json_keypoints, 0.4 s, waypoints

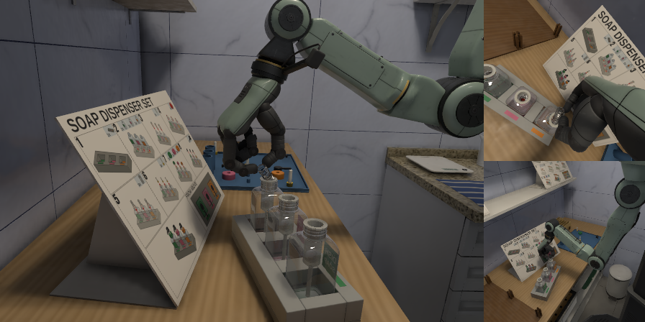R 488 201 148, -25 -21 -95, 73 60 -33, 2, tips 23 39 128, 25 69 130, 8 52 83, -13 49 73. Base. Camera 295 766 341, 36 -89 -28, -92 -39 4
{"arm": {"points": [518.1, 226.7, 261.9, 480.2, 194.8, 152.1, 496.2, 208.1, 144.9], "thumb": [22.7, 39.4, 128.1], "index": [24.5, 68.8, 129.6], "middle": [8.2, 52.4, 82.6], "ring": [-13.3, 49.4, 72.9]}, "base": [0.0, 0.0, 0.000]}

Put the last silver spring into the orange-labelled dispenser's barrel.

{"arm": {"points": [481.0, 196.6, 260.2, 472.6, 189.9, 140.2, 488.3, 203.0, 140.1], "thumb": [22.8, 42.0, 128.5], "index": [24.6, 69.2, 130.6], "middle": [8.2, 52.3, 89.6], "ring": [-13.3, 48.5, 79.9]}, "base": [0.1, 0.0, 0.000]}
